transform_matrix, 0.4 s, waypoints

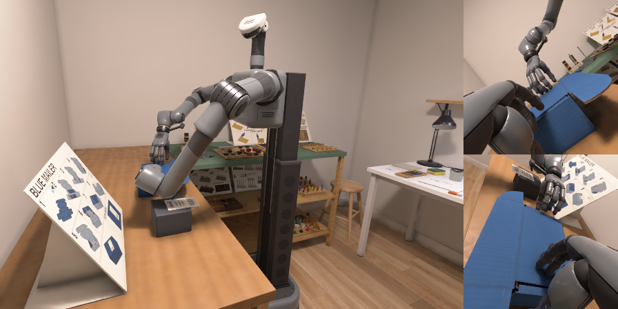R 466 -120 95, -6 1 -100, 44 90 -2, 64, tips 16 7 123, 27 87 125, 6 87 124, -16 87 121. L 511 146 70, -1 -59 -81, 3 81 -59, 55, tips 16 -7 124, 28 -94 124, 6 -63 120, -16 -87 121. Base. Camera 520 1147 452, -29 -92 -25, -96 29 4
right matrix: -0.897 0.438 -0.060 0.466 0.439 0.899 0.009 -0.120 0.058 -0.018 -0.998 0.095; gripper: 0.064; thumb: 0.016 0.007 0.123; index: 0.027 0.087 0.125; middle: 0.006 0.087 0.124; ring: -0.016 0.087 0.121
left matrix: -1.000 0.027 -0.011 0.511 0.028 0.808 -0.589 0.146 -0.008 -0.589 -0.808 0.070; gripper: 0.055; thumb: 0.016 -0.007 0.124; index: 0.028 -0.094 0.124; middle: 0.006 -0.063 0.120; ring: -0.016 -0.087 0.121
base: 0.000 0.000 0.000

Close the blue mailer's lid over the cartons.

right matrix: -0.861 0.507 0.047 0.479 0.501 0.827 0.255 -0.120 0.090 0.243 -0.966 0.082; gripper: 0.063; index: 0.027 0.086 0.125; middle: 0.006 0.087 0.125
left matrix: -0.987 0.038 0.157 0.487 -0.060 0.817 -0.574 0.130 -0.150 -0.576 -0.804 0.078; gripper: 0.064; index: 0.027 -0.087 0.125; middle: 0.006 -0.086 0.124
